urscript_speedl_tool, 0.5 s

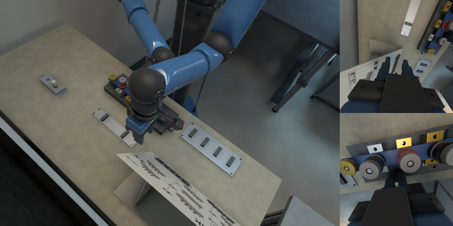R 44 735 531, 0 100 0, -78 0 62, 14. L -2 587 294, 0 100 0, 55 0 83, 34. Base. Camera 1588, 11 84 53, 99 -13 0

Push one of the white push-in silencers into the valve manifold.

speedl(in_tool([-0.002, 0.000, 0.022, 0.00, 0.00, 0.00]), a=5) # right
rq_move(234) # right
speedl(in_tool([0.000, 0.000, 0.000, 0.00, 0.00, 0.00]), a=5) # left
rq_move(162) # left
set_base([0.000, 0.000, 0.000])
